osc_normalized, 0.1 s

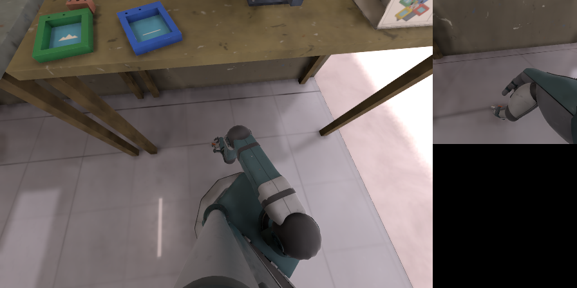R 274 494 51, -24 65 -72, 94 34 0, 20, tips 15 23 124, 15 71 126, 7 44 74. Base. Camera -18 210 1066, 27 24 -93, 66 -75 0

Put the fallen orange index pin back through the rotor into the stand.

[0.000, -0.002, -0.028, 0.000, 0.000, 0.000, 0.59, 0.000, 0.000, 0.000, 0.000, 0.000, 0.000, 0.000, 0.000, 0.000, 0.000, 0.000, 0.000]
